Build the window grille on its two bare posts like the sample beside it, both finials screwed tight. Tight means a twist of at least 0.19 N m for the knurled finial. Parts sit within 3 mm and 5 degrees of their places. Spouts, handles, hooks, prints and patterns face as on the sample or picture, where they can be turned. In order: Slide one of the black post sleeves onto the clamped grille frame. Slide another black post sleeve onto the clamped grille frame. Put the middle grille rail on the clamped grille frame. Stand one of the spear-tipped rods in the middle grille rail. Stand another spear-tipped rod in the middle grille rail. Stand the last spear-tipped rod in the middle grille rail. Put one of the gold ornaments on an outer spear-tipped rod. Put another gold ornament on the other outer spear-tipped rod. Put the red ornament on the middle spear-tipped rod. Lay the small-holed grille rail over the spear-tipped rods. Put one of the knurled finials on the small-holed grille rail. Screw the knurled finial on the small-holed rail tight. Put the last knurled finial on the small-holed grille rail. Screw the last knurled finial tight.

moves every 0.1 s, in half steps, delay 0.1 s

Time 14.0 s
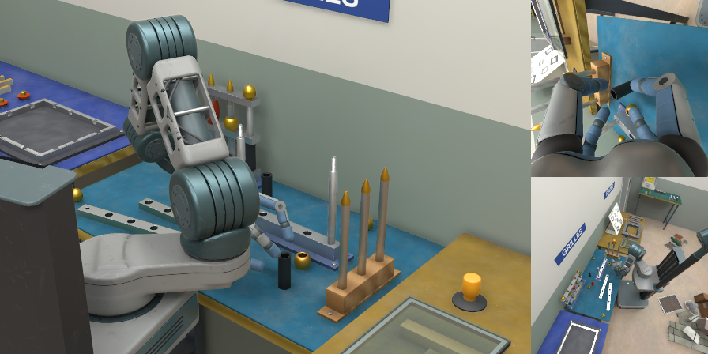C526 R501701586567568469493546588056t500462657i537500657m500537657r463500657e459597573

R521476489530512552500t500503501i497500501m500497501r502500501
R522478491530512552500t500504500r504500500
R522478491528512551500t500503499i495500498m500495498r506500498
R521480492527512549500t500509497i486500495m500486495r514500495
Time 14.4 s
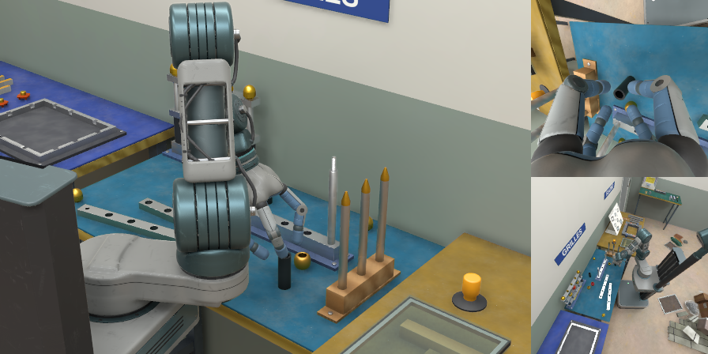C526 R504697584534593484488521597045t500467657i532500657m500532657r467500657e476586546

R519484493521510543500t500502499i496500499m500496499r503500499
R515488495517508534500t500505498i492500497m500492497r507500497
R508494498510504520500t500497502i507500503m500507503r494500503
Rt500497502r494500503
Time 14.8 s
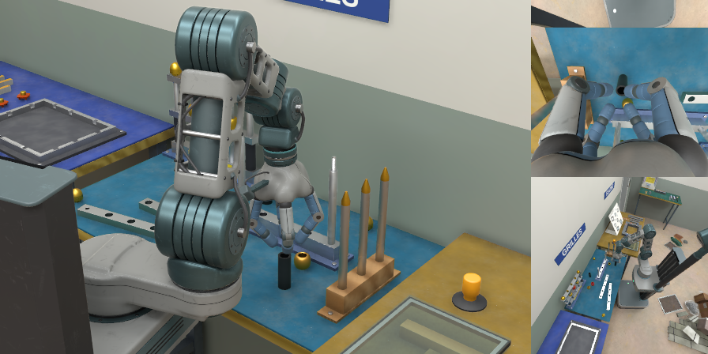C526 R507694583503600499492502600032t500473655i524500655m500523655r476500655e482584532

R500500500
hold
R499504498
R496518500m500501500
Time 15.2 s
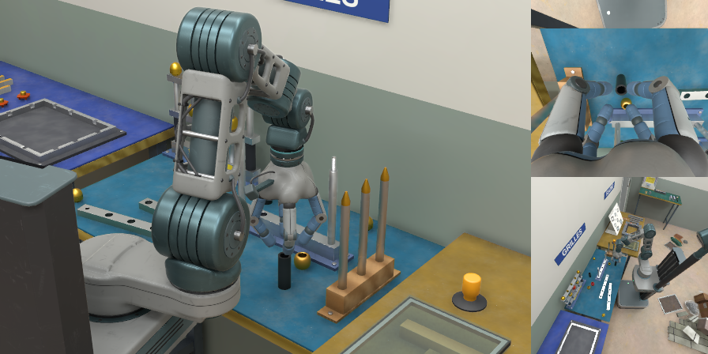C526 R508693582500600500493500600041t500470657i530500657m500530657r470500657e483584531

R494534501
R494542501
R496542500t500504500i495500500m500495500r505500500
R498534501
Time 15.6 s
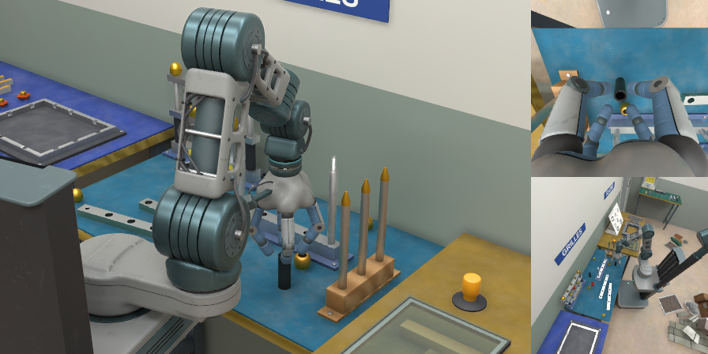C526 R507699582500600500493500600041t500470657i530500657m500530657r470500657e484585535

R500524500t500505500i495500500m500495500r505500500
Rt500505500i495500500m500495500r505500500
Rt500504500i495500500m500495500r505500500
R500500500t500505500i495500500m500495500r505500500
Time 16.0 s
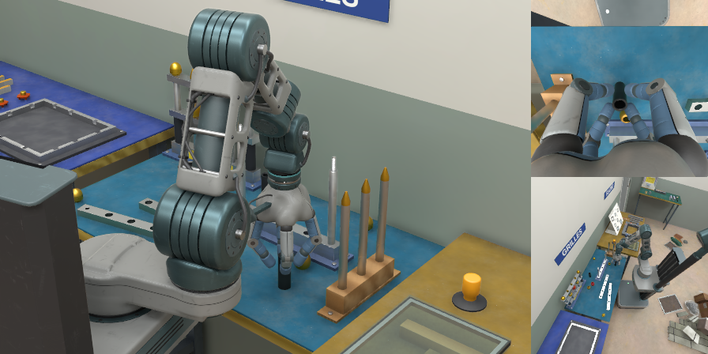C526 R506705582500600500493500600030t500476657i524500658m500525657r476500657e486586538

Rt500505500i495500500m500495500r505500500
Rt500505500i495500500m500495500r502500500
Rt500501499i497500498m500497498r503500498
Rt500505497i491500495m500491495r509500495
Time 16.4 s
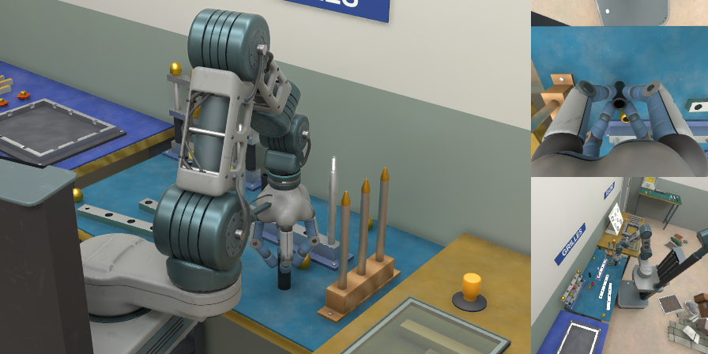C526 R506705582500600500493500600022t500480658i520500658m500521658r479500658e486586538

Rt500508495i486500492m500485492r515500492
R500496500t500509495i485500492m500485492r516500492
R502472504r515500493
R506446508i486500493
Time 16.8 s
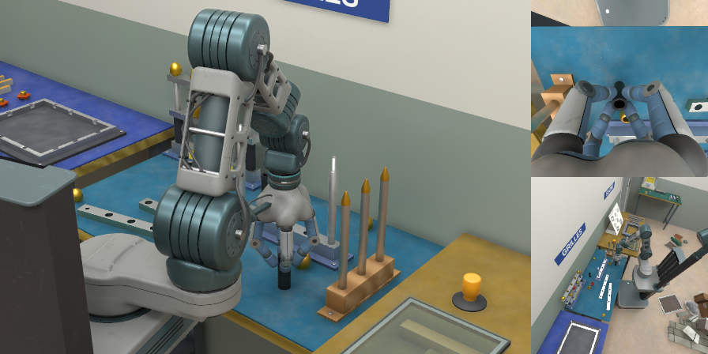C526 R506705582500600500493500600020t500481656i519500657m500520657r480500657e486586538

R514426515
R521418521
R527412527
R531410531
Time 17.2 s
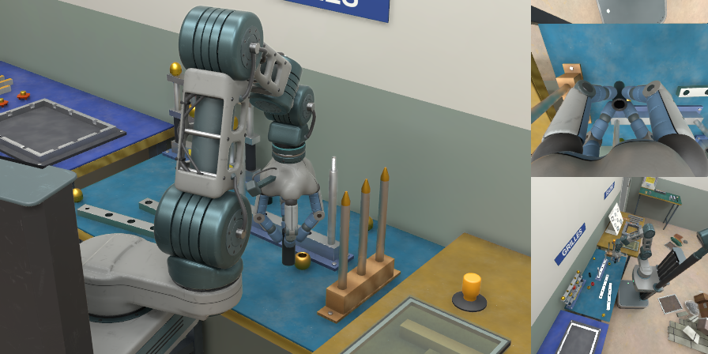C526 R509690585500600500493500600019t500481656i519500657m500519657r480500657e483584532

R532410533
R533410535
R533410535
R533412535
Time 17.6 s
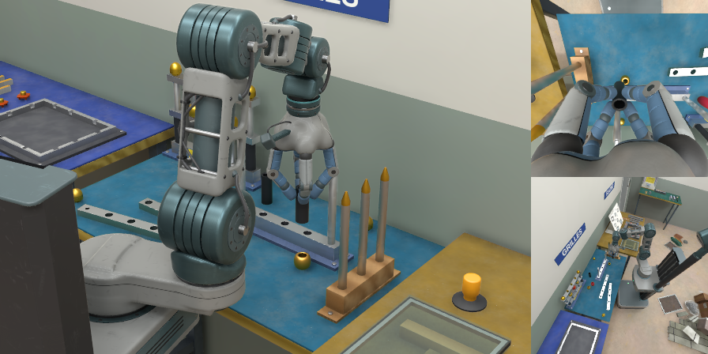C526 R516671592500600500493500600019t500481656i519500657m500519657r480500657e483583531

R533412535
R535416534e523510533
R536428536e527512540
R536444536
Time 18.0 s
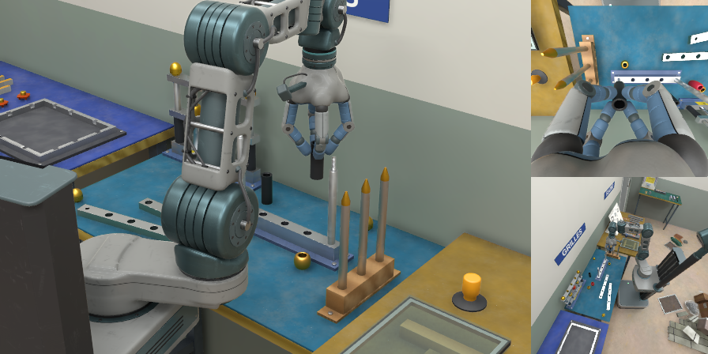C526 R523652599500600500492500600019t500481656i519500657m500519657r480500657e486584537

R532470538
R527494531
R516504514
R504502504500500500500
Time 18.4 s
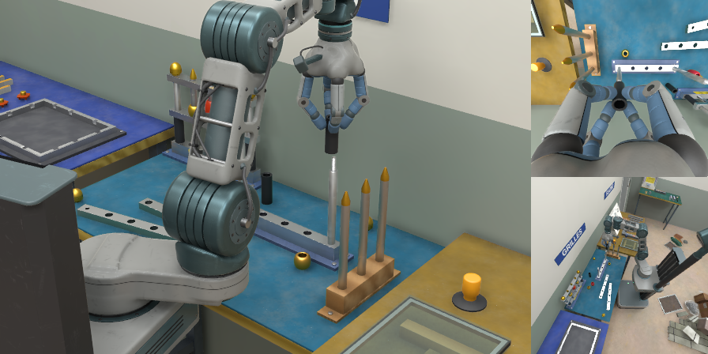C526 R529645606500600500492500600019t500481656i519500657m500519657r480500657e491586545

hold
hold
R501512502
R501526502
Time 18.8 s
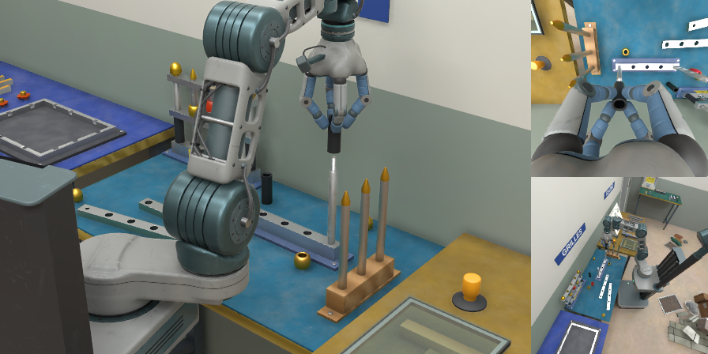C526 R530645606500600500493500600019t500481656i519500657m500519657r480500657e491586546

R501540502
R501550502
R500562500
R499570498504500498500
